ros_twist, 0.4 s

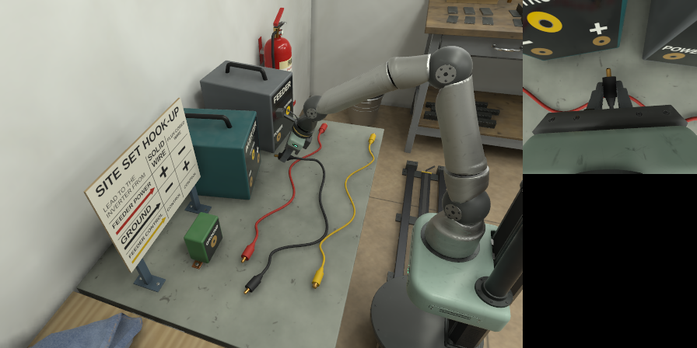R 592 -84 67, 45 4 -89, 9 -100 0, 23. Base. Camera 271 819 857, 31 -67 -67, -93 -36 -7

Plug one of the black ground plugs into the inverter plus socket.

twist: {linear: {x: 0.078, y: 0.019, z: -0.026}, angular: {x: 0.00, y: 0.01, z: 0.15}}
gripper: {position: 0.013}
cmd_vel: {linear: {x: 0.000, y: 0.000}, angular: {z: 0.000}}
